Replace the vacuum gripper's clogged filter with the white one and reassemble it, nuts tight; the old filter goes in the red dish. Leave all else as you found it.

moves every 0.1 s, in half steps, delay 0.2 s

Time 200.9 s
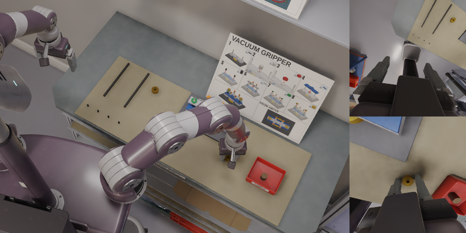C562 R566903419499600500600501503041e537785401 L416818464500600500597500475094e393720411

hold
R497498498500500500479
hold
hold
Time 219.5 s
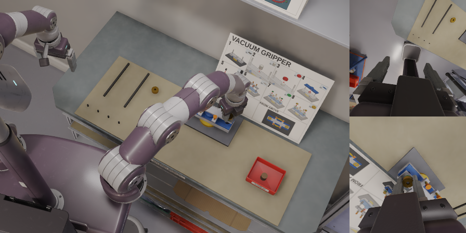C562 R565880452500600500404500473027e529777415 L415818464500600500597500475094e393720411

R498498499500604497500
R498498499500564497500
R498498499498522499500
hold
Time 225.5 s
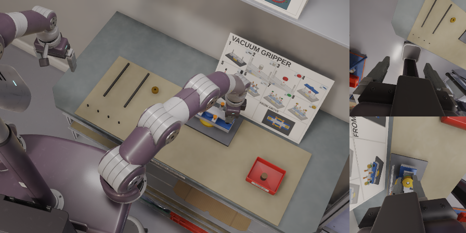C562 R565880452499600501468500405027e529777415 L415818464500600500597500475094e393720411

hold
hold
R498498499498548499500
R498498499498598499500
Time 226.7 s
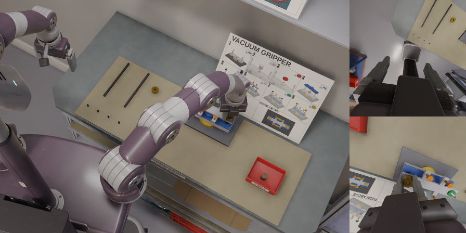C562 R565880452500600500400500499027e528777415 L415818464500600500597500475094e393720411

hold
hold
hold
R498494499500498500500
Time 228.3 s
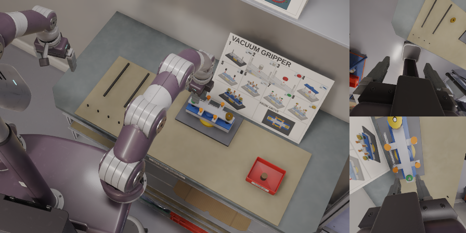C562 R531872472501600500461501408041e506767427 L415818464500600500597500475094e393720411

R405500552502424501500
R405504552502422501500
R409518550500416503500
R418538545499408502500
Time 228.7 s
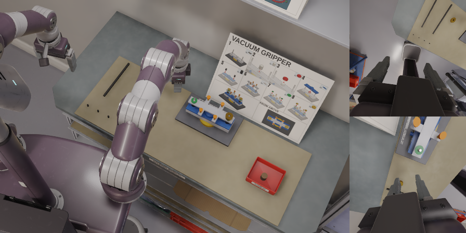C562 R510872484501600500519500402041e494770434 L415818464500600500597500475094e393720411

R440566534502404501500
R464586520502408501500
R484582508502428501500
R494564501502452501500
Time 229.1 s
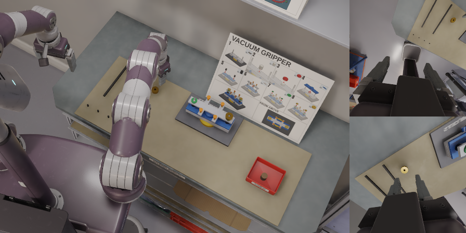C562 R494883493500600499578499438041e486786439 L415818464500600500597500475094e393720411

R500534497502476501500
R502510497
R501500498
hold
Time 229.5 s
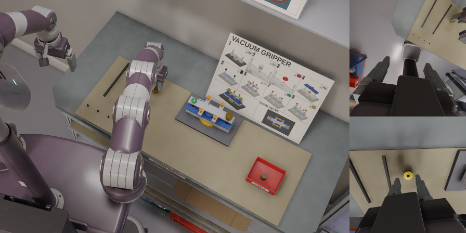C562 R493895494500600499594500465041e486795439 L415818464500600500597500475094e393720411

hold
hold
hold
hold
R501498496
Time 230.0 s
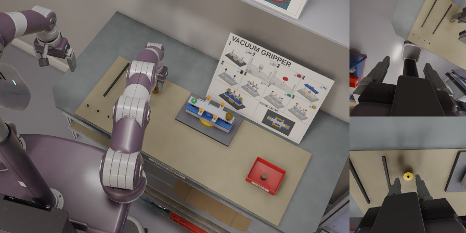C562 R493895494500600500593500464041e486795439 L415818464500600500597500475094e393720411

hold
hold
R500498497500498500500
hold
R500502497
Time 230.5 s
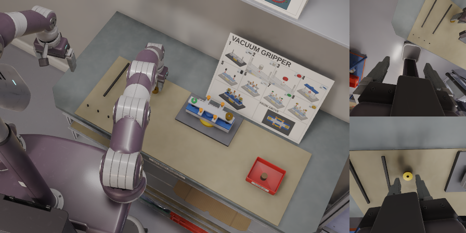C562 R493895493500600500594500465041e486794439 L415818464500600500597500475094e393720411

R500526497
R500548497
R500540497
R501518498
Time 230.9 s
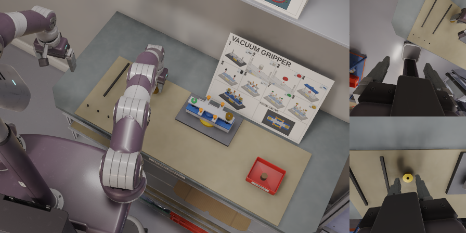C562 R493900493500600499594500465041e486801439 L415818464500600500597500475094e393720411

R501504498
R498500499
hold
R500498497501500498479
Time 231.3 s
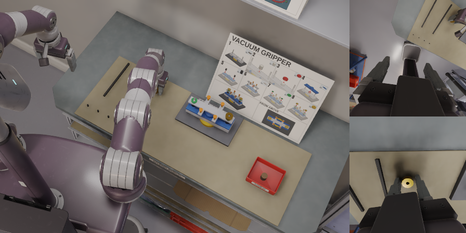C562 R493903494500600500594500465041e486804439 L415818464500600500597500475094e393720411

hold
hold
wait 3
R500470497500472500500
R498440499500442500500
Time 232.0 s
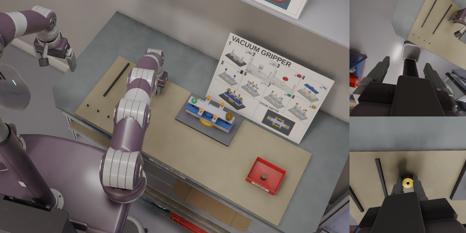C562 R493903493500600500594500465028e486803439 L415818464500600500597500475094e393720411

R500416497499422502500
R502406494499408502500
R510408490497400500500
R522418485497396500500
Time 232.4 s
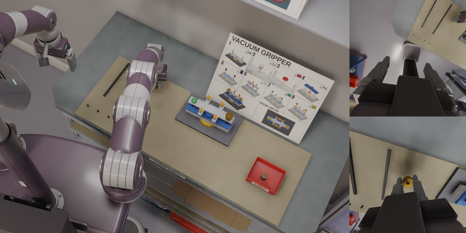C562 R493887493500600501598500521028e486786439 L415818464500600500597500475094e393720411

R537434476497394500500
R549452467498396499500
R564470459500398500500
R575484450497400500500
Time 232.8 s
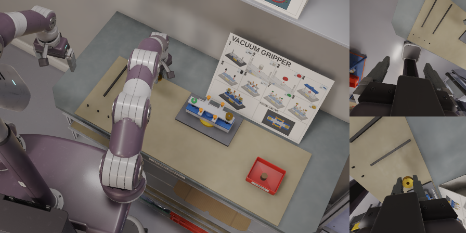C562 R501873489500600500553500585028e490772435 L415818464500600500597500475094e393720411

R581492449498406499500
R582498448500412500500
R581500449500416500500
R576504453498418499500
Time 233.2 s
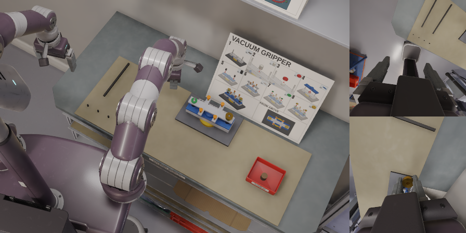C562 R516871480500600500490500600028e501767430 L415818464500600500597500475094e393720411

R554510464498418499500
R533514478500424500500
R514508488501454498500
R502502497
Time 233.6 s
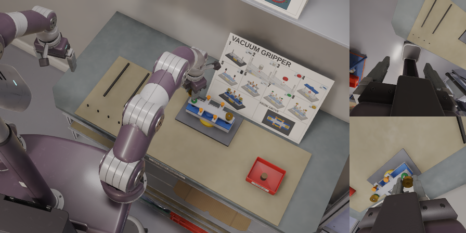C562 R532874471499600500428500570028e509768426 L415818464500600500597500475094e393720411

R498504499500498500500
R497510498
hold
hold
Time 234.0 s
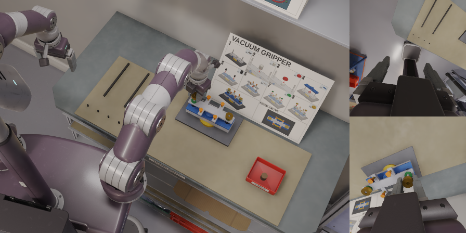C562 R532876470500600500424500565028e509770427 L415818464500600500597500475094e393720411

R498498499
hold
hold
hold
hold
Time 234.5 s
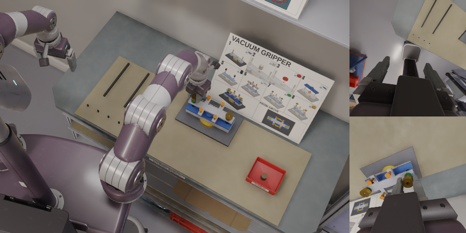C562 R532876470500600500424500565028e509770427 L415818464500600500597500475094e393720411

hold
hold
R496498499
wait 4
R500498497
R501500496
R500504497
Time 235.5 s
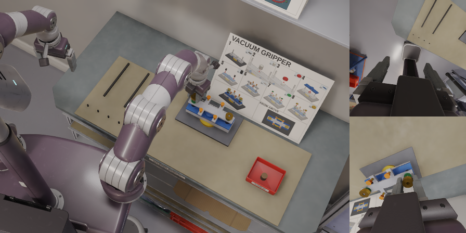C562 R532876470500600500424500565028e509770427 L415818464500600500597500475094e393720411

R498506499
R498504499
R498506499
R498506499
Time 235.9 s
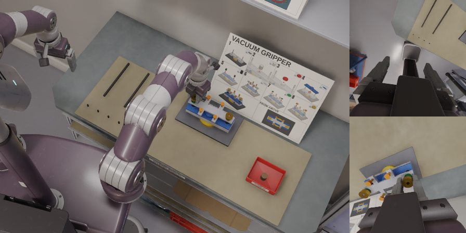C562 R532878470500600500424500565028e510771427 L415818464500600500597500475094e393720411

R498506499
R500506497
hold
R500500497
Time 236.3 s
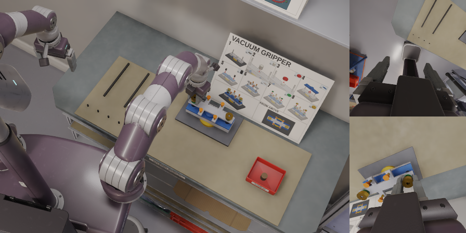C562 R532880470500600500424500565028e510773427 L415818464500600500597500475094e393720411

hold
hold
R500500497500550500500
R500500497500600497500
R500500497500616497500
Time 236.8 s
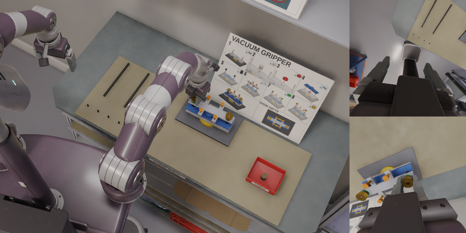C562 R532880470499600500435500576028e510773427 L415818464500600500597500475094e393720411

R500500497500616500500
R500500497500616500500
R500500497500616500500
R500500497500616500500
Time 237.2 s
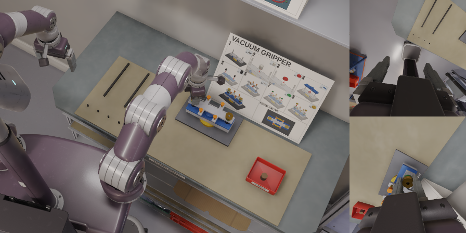C562 R532880470500600500508500600028e510773427 L415818464500600500597500475094e393720411

R500500497500616500500
R500500497500616500500
R500500497500616500500
R500500497501616498500
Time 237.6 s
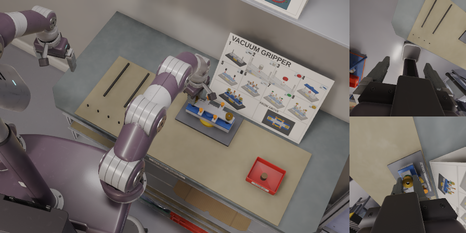C562 R532880470499600500583500556028e510773427 L415818464500600500597500475094e393720411

R500500497501616498500
R500500497500616500500
R500500497500616500500
R500500497500616500500
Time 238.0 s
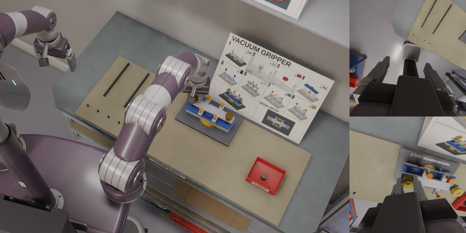C562 R532880470500600501591500459028e510773427 L415818464500600500597500475094e393720411

R500500497500616500500
R500500497500616500500
R500500497500616500500
R500500497500616500500
